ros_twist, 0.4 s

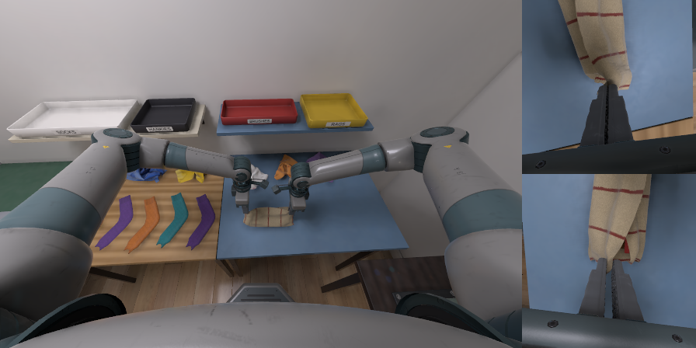R 485 -137 90, 0 0 -100, 100 1 0, 9. L 489 68 88, -10 0 -100, -100 0 10, 1. Base. Head 0 52. Camera 132 0 806, 62 0 -79, 0 -100 0

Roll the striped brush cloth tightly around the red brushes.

right_twist: {linear: {x: -0.034, y: 0.000, z: 0.016}, angular: {x: 0.00, y: 0.00, z: 0.00}}
right_gripper: {position: 0.008}
left_twist: {linear: {x: -0.038, y: 0.001, z: 0.020}, angular: {x: 0.00, y: -0.19, z: 0.00}}
left_gripper: {position: 0.000}
cmd_vel: {linear: {x: 0.000, y: 0.000}, angular: {z: 0.000}}
head: {pan: 0.00, tilt: 0.00}
